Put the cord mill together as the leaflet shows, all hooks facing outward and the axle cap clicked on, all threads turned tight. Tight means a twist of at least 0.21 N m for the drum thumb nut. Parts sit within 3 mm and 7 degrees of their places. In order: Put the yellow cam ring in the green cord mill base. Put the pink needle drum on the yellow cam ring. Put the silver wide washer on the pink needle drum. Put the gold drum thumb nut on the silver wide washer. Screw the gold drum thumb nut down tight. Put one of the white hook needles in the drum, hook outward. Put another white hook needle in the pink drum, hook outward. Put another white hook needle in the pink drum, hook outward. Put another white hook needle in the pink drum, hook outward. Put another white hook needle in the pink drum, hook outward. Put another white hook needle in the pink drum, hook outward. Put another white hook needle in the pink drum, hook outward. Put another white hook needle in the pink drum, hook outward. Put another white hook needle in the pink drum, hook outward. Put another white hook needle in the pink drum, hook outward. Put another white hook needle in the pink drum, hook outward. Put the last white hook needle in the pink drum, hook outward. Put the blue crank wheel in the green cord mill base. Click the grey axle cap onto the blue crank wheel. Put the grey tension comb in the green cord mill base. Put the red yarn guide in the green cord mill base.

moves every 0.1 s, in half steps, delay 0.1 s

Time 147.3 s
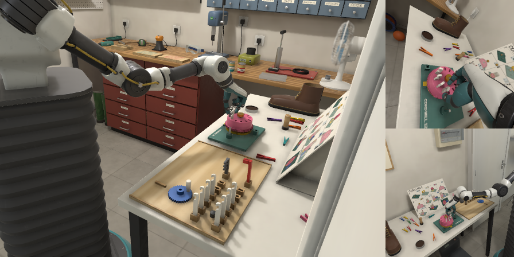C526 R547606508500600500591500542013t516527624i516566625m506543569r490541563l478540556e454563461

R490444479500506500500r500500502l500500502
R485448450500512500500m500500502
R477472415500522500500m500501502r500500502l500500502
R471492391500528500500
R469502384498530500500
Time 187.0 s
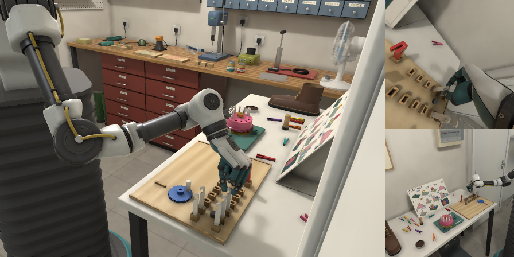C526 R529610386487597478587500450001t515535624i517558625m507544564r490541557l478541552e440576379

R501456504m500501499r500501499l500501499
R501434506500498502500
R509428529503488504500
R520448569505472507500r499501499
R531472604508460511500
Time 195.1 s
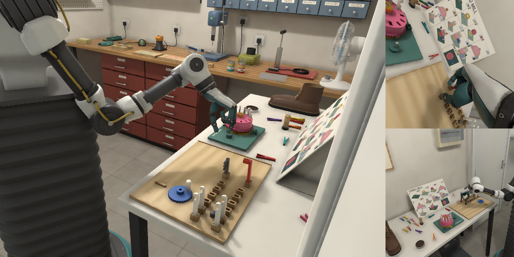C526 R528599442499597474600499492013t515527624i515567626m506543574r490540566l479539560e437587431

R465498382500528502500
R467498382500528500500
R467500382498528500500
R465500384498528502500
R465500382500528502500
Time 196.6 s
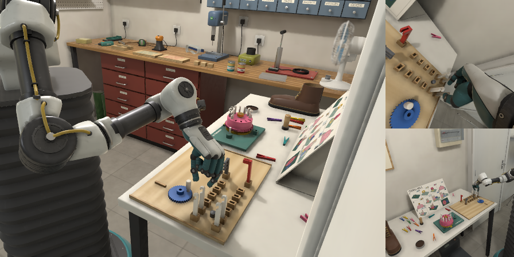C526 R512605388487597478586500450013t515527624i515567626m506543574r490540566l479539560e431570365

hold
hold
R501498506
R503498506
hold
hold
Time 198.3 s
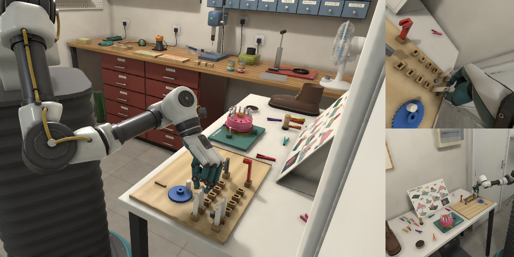C526 R512611387486597478585500447004t515532624i516558626m506543574r490540566l479539560e429574369

Rt501509497i501490496m500500498r500500498l500500498
Rt502516495i502485494m500500497r500500497
Rt502518494i502484494m500500497l501500497
R498490502i503483493m500500497r500500497
R498478502m500500497r500500497l501501497
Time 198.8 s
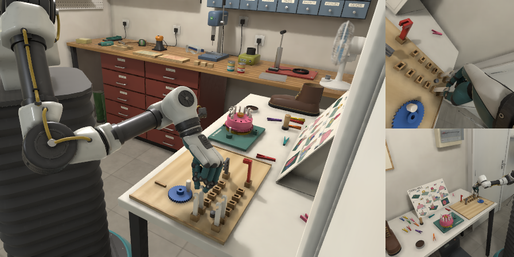C526 R512610387486597478585500447002t515533624i516556625m506544571r490540563l479539557e429574369

R501456504m500500497
R501432508500498500500i503484494m500500497r500500497l500500498
R510430533500488500500t502518494m500500497l500500498
R520452569500474500500m500500497r500501497l500500498
R530476602500464500500
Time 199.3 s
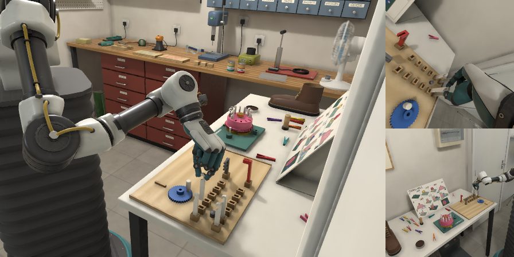C526 R513598391487597478587500451001t514533624i517556626m506544567r490540559l479540554e434573371

R536486620500458500500t503517494i502483493m500500497r500501498l500501498
R538488623500454500500
R538488621500454500500
R537488619500454500500m500501499r500501499l500501499
R536486620500454498500
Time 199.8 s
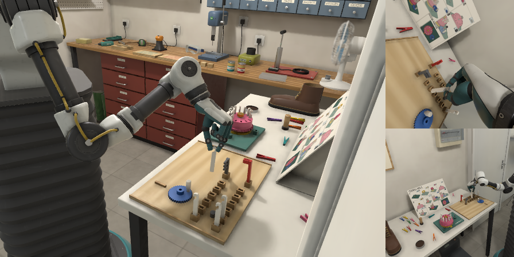C526 R522595419496597475599501486001t515534624i516556626m506544564r490541557l478541551e438587407

R536486620500454498500
R533486618500454500500r499502499
R535488618500454500500
R535488618500454500500
R536486620502454498500
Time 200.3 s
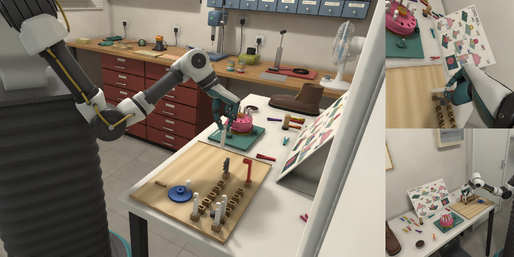C526 R532593449506597475597501525002t515534624i516556626m506545563r490543556l478542551e443584433

R536486620502454498500
R533486618502454500500
R533486618502456500500
R535486616502456500500
R535486616502454500500
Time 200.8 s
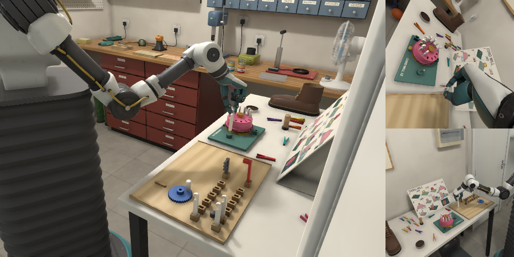C526 R542590479515597479580501560002t515534624i516556626m506545563r490543556l478542551e450573450

R534488612502456500500
R530496602502460498500
R523506581502468498500
R510518547502482500500
R503522516
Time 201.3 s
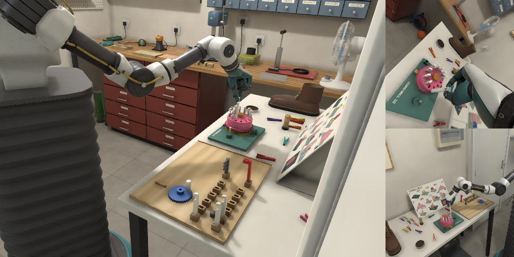C526 R551590504521597485555501583002t515534624i516556626m506545563r490543556l478542551e459560459

R498516500
R498504498500500500500
hold
hold
hold
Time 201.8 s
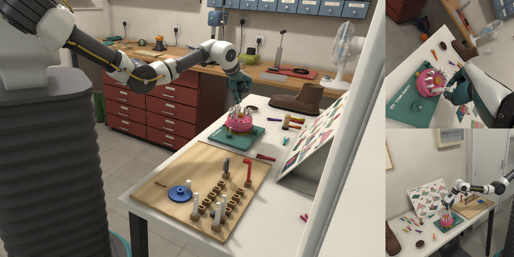C526 R551593505521597485554501584002t515534624i516556626m506545563r490543556l478542551e459560459

hold
R496496499
R495496497
hold
hold
hold
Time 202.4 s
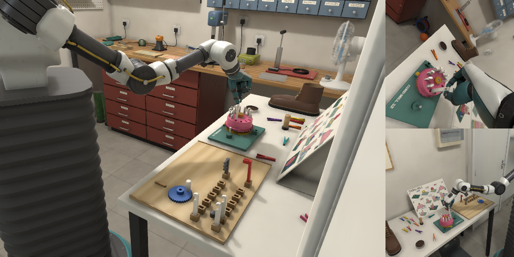C526 R551593504521597485555501584002t515534624i516556626m506545563r490543556l478542551e458560459

R496498499504506499500
R494498499506512497500
R494504499506510499500
R494506501502506500500
R496510501500502500500
R496508501
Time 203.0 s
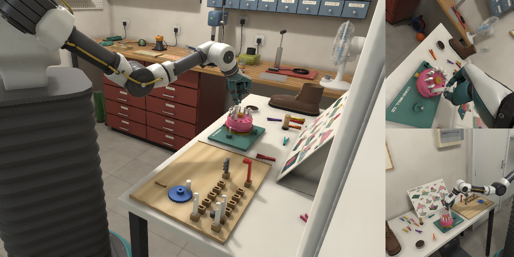C526 R550594504521597487560498580002t515534624i516556626m506545563r490543556l478542551e457562458

R498506500
R498502500
hold
hold
R496510501
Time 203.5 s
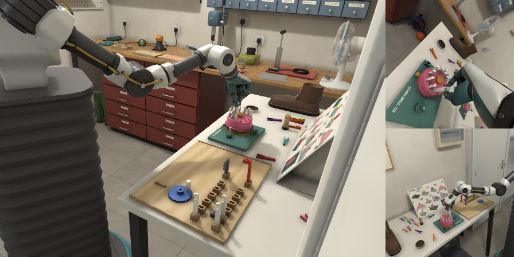C526 R550596504521597487560498580002t515534624i516556626m506545563r490543556l478542551e456563458

R496524501500500498500
R496540501
R496544501500502498500
R491536506500520498500
R486520513500542498500
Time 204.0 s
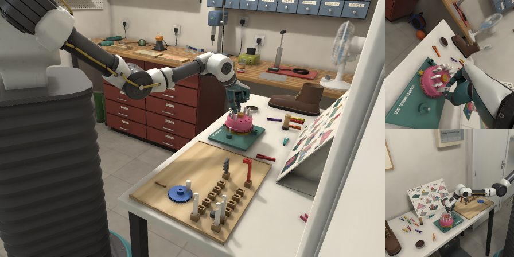C526 R550605504521597486563498577002t515534624i516556626m506545563r490543556l478542551e454565458

R481504522500558498500
R481498522500564498500
R485494521500554498500t504516494
R490494514500538500500t503512496i502487495
R495496507500522500500t501504499i501496499
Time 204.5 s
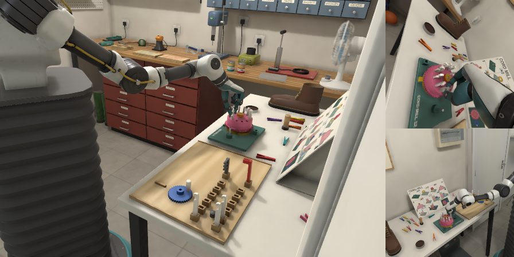C526 R547606508513597478590497543002t516533624i516556626m506545563r490543556l478542551e451561466

R496498503t499499500i500501500
Rt499497500i500503500
Rt499495500i499505500
Rt500493500i499510499m500498503r500498504l500498504
Rt500495500i499508499m500499503l500499503
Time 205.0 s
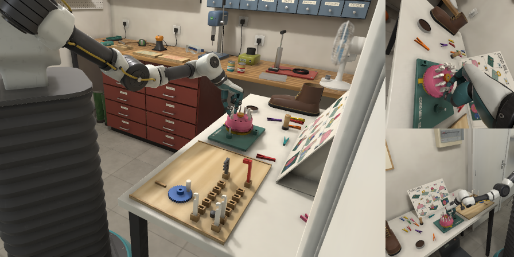C526 R546607508512597478592497539010t514528624i515562626m506545564r490543556l478541551e451560467

Rt500499500i499505500m500499508r500498507l501498506
R498492500i500501500r500500504l501500503
R498480498m500500504r500500502l500500503
R497462494m500500502r500500502l500500502
R493444483500504500500i500499500m500500502r500500502
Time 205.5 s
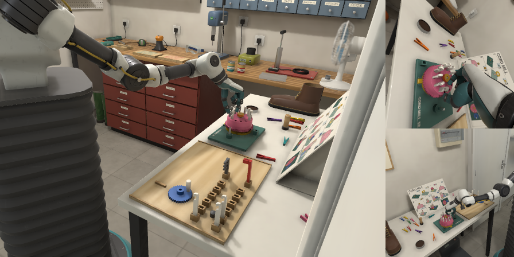C526 R547603508512597478592497539013t515527624i515567625m507543571r490541563l478540557e451560467

R490446457500510500500
R486468423500516500500m500500502r500500502l501500501
R481490394498522502500
R479500384498524502500
R479500382498526500500r500499501l500499501
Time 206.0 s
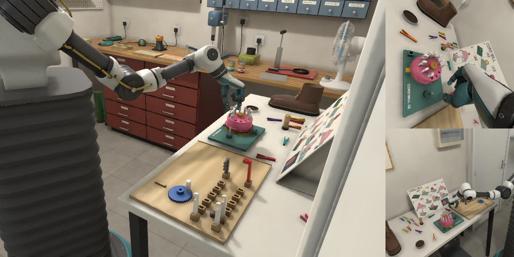C526 R543597489508597476597498525013t515527624i515566625m507543574r490541565l479540559e447570459

R481500383498526500500
R481500383498526502500
R482500385500526502500
R479500384500526502500
R479498384498524500500
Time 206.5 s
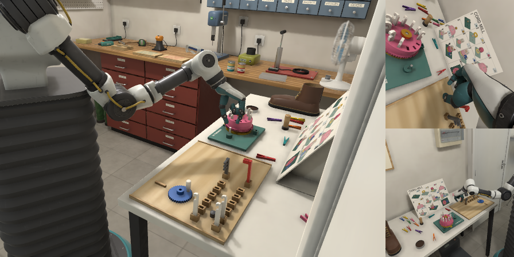C526 R538598460502597476600499504013t515527624i515566625m507543574r490540566l478539560e444580443

R479498384498524500500
R479500384498524502500
R482500385498526502500
R482500385498526502500
R479498384498526500500
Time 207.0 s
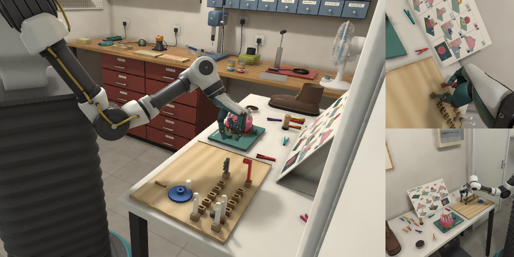C526 R534599430496597475598500482013t515527624i515566625m507543574r490540566l478539560e444585420

R479498384500524500500
R480498386500524500500
R481500383500524502500
R480500386498526502500
R481498383498526502500
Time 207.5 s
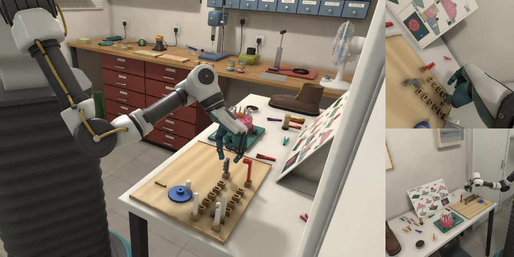C526 R529600401490597477592500462013t515527624i515566625m507543574r490540566l478539560e442580389

R481502392498524500500
R483508404500520500500
R487516429500516500500
R493522463
R496522489
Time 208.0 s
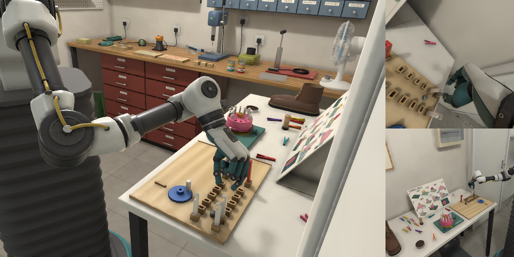C526 R525603380486597478585500448013t515527624i515566625m507543574r490540566l478539560e440566365

R498512500
hold
hold
hold
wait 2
R501496504
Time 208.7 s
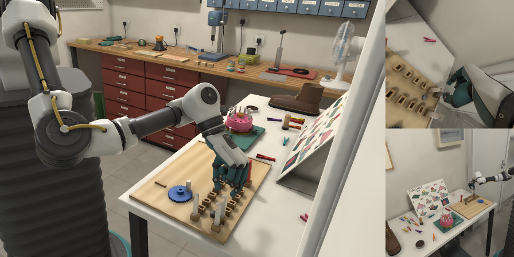C526 R525605379486597478585500448013t515527624i515566625m507543574r490540566l478539560e439567365

R503496506
hold
hold
hold
R496508501500504500500
R492520499
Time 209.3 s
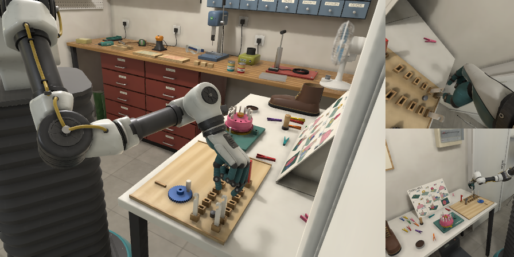C526 R526605380486597478585500448013t515527624i515566625m507543574r490540566l478539560e439568367

R492526499500504500500
R496522501t500504500i500496500
R500514502
R500508502t500504500i500496500
R500500502500500500500t500504500i500495500
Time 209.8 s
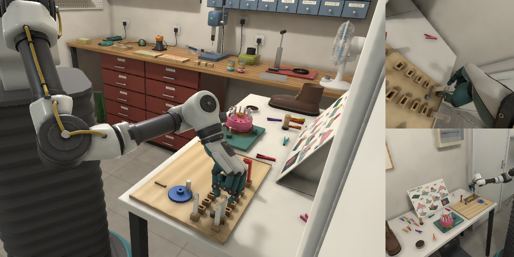C526 R525611379486597479584501446008t515530624i515563625m507543574r490540566l478539560e437571369

hold
R498496502t500504500i500495500
Rt500504500i500495500
Rt501502499i501497499
Rt501508497i501491496m500500499r500500498l501501498
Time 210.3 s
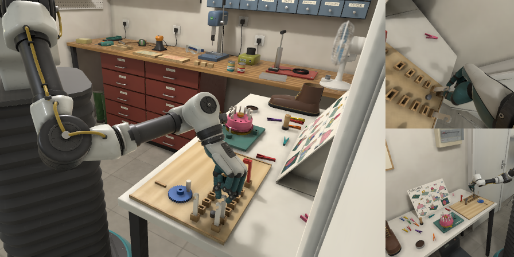C526 R525611379486597479584501446003t515533625i516559626m507543574r490540566l478539560e437571369

Rt502515495i503485494m500500497r500500497l501500497
R498490502t502517494i503485494
R498478502m500500497r500500497l501500497
R500458502i502485494m500500497r500500497
R501436504m500500497l501500498
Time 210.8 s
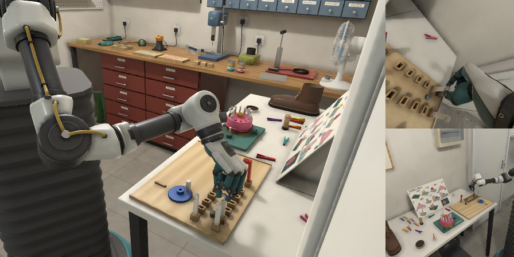C526 R525608379486597479584500446001t515535624i517558625m507543570r490540562l479539556e438568367

R512430524505490503500m500500497r500500497l500500498
R531446561512472510500
R547466591515460516500m500500497r500501497l500500498
R552478609515456514500
R547484614512456510500m500500497r500501498l500501498
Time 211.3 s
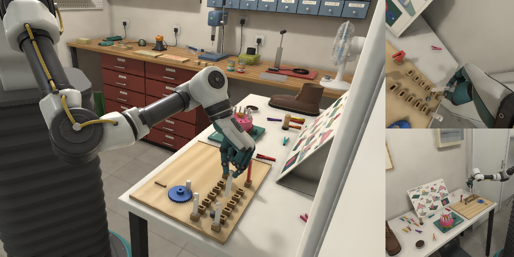C526 R531596392482597483592510463001t515535624i516557625m507543566r490540559l479539553e448570378

R541486617511456506500
R534486614509458505500
R533486614509458503500m500501499r500501499l500501499
R529488615506460501500
R525488617506460497500
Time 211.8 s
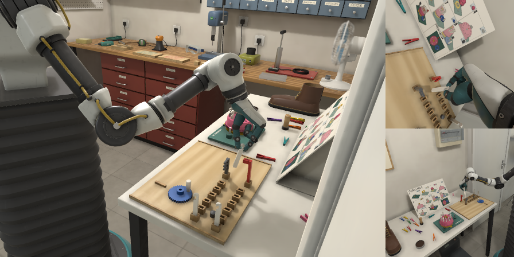C526 R542593420483597485598517500001t515535624i516557625m507544564r490541557l478541551e458575406

R521488620504460497500m500501499r499502499l500501500
R519488618503460495500
R517486619503460493500
R513488618503460491500
R511488618503462491500
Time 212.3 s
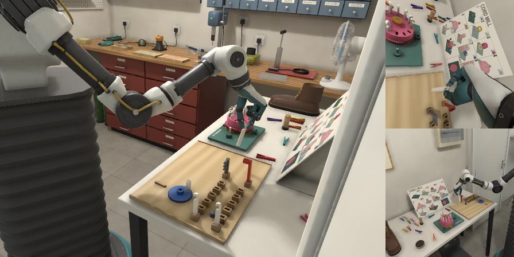C526 R548591450491598483593514534002t515535624i516557625m507545563r490543556l478542551e461572430

R507490621500460490500
R503488619500460488500
R497488620500460488500
R497488620500462486500
R495490621498462486500
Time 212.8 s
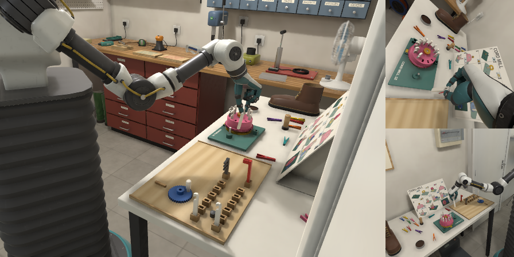C526 R550589480506598482577507564002t515535624i516557625m507545562r490543556l478542551e460566449

R496494613498462486500
R496500600500466486500
R495512572500476490500
R494522538501488494500
R498520511
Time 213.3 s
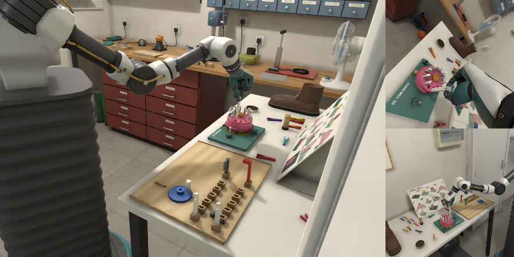C526 R551591504520597484557502582002t515535624i516557625m507545562r490543556l478542551e458560459

R498510500
hold
hold
hold
hold
R496496501
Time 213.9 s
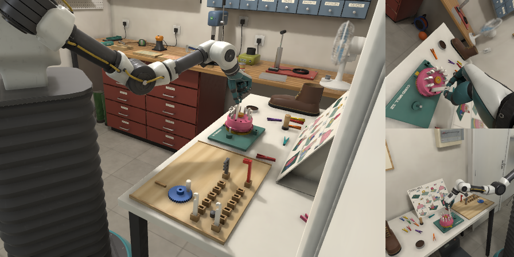C526 R551593504521597485557501582002t515535624i516557625m507545562r490543556l478542551e458560459

R494496499
hold
hold
hold
R496502501500502500500
R496506501500504502500
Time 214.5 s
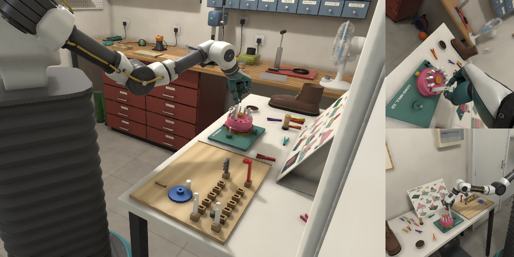C526 R550593504521597485557501582002t515535624i516557625m507545562r490543556l478542551e457561459

R496510501500504502500
R498508500
R498508500
R496504501
R496502501
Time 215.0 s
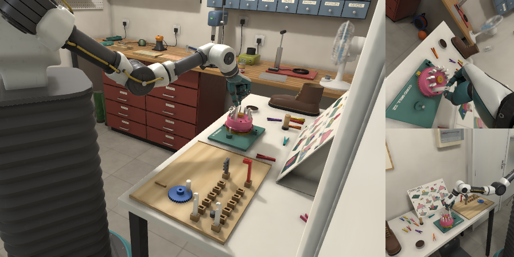C526 R550596504520597484558501581002t515535624i516557625m507545562r490543556l478542551e457561459

hold
hold
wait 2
R498508500
R498522500
R496538501
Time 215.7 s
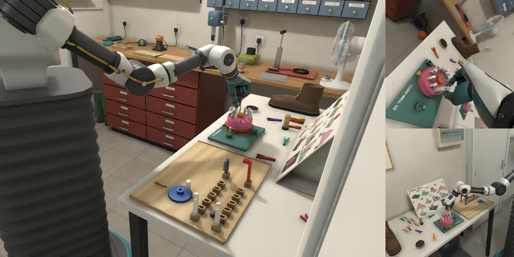C526 R550599504520597484558501581002t515535624i516557625m507545562r490543556l478542551e457562459

R496544501500502500500
R493536505502518500500
R488520510502538500500
R483506519500556500500
R481500520500562500500
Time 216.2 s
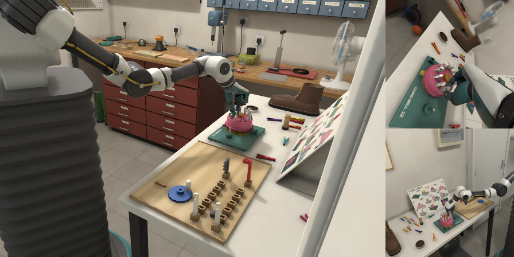C526 R549607505515597481575501566002t515535624i516557625m507545562r490543556l478542551e454562461

R485496519500552498500
R490496514500538498500t501512496i502488496
R495496507498520498500t500504499i500496499
R496498503500508500500t500499500i500501500
Rt500497500i500503500
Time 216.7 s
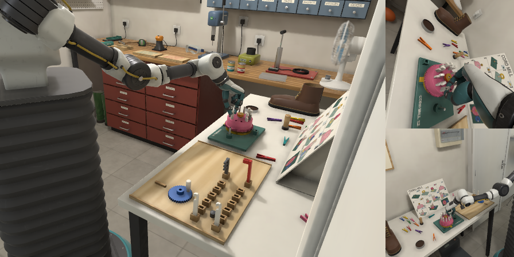C526 R547607508510597477591501542003t514534624i516559625m507545562r490543556l478542551e453559466

Rt500495500i499505500
Rt500494500i499507500m500499505r500498504l501498503
Rt501496500m500499504r500499503l500499503
Ri500503500m499499508r500498507l501498505
R496490501m499500504r500500504l500499503
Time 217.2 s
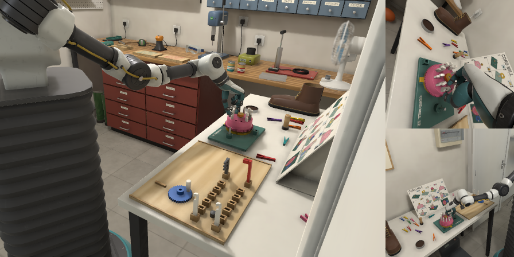C526 R547607508509597478591501542012t515528624i515566625m507544567r490541560l478540554e453559466

R496476501m499501504r500500504l500500502
R495460493498502500500m500500502r500500502l500500502
R494444477498504500500m500500502r500500502
R489448447496510499500t500500501m500500502r500500502
R482470412494518499500m500500502l501500501
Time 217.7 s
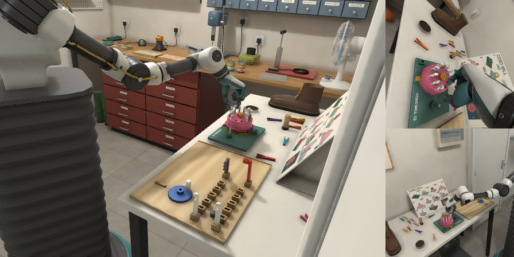C526 R546598503509597476592501539013t515528624i515567625m506544572r490541565l478540558e451561465

R476494388492524501500m500500502r500499501l501500501
R477500380492526501500
R476500378492526501500m500500501r500499501l500500501
R476500378492526499500
R477500380492524499500
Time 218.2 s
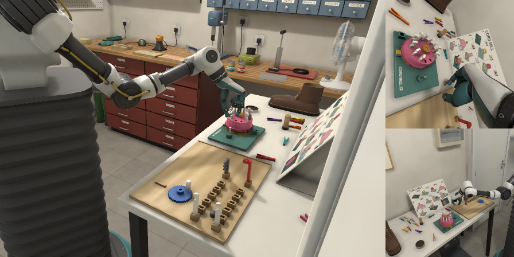C526 R540598474503595470598503519012t515528625i515567625m506544574r490540566l478540559e446574453

R477500380490526502500
R477500380490526502500
R477500380490526502500
R477500382492524499500
R477500380492524499500
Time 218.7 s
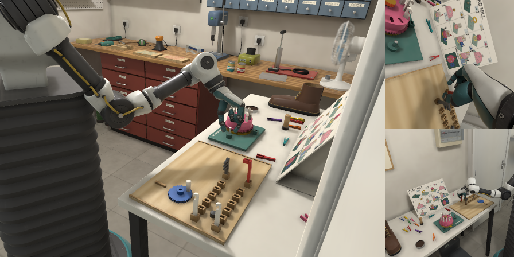C526 R535598444496593463600504498012t515528625i515567625m506544574r490540566l478540559e444582436

R477500380492526499500
R477500382492526501500
R479498380492526501500
R479498382492524501500
R477498380490524500500
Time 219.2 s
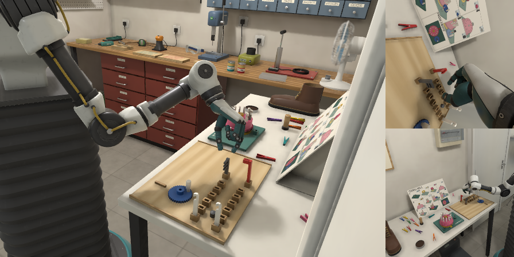C526 R529599413487591460597503476012t515528625i515567625m506544574r490540566l478540559e444585411

R477500382490524500500
R477500380492526499500
R477498380492526501500
R478502386492524501500
R482508400494520501500
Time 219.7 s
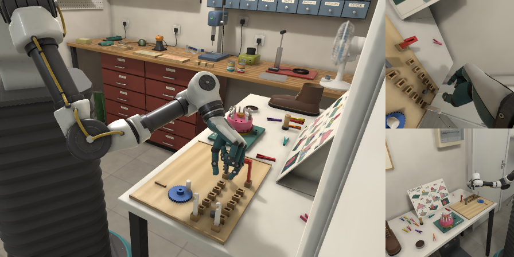C526 R523600383478587457590501456012t515528625i515567625m506544574r490540566l478540559e442577383

R485518427496516501500
R491522461
R496522489
R498510500498500498500
hold
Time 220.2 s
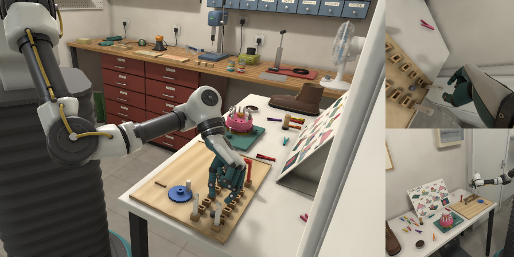C526 R521605373475587457586500450012t515528625i515567625m506544574r490540566l478540559e439573374

hold
R500498502
hold
R500502502
R498514500500498502500
R498522500502498502500
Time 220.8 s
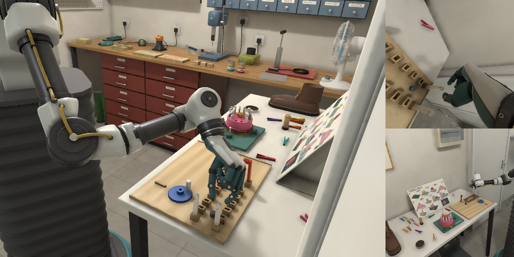C526 R521606373475587457586500450012t515528625i515567625m506544574r490540566l478540559e439574374

R496524501
R498518500t500506500i500495500
R498510500500498500500
Rt500506500i500495500
Rt500506500i501495500
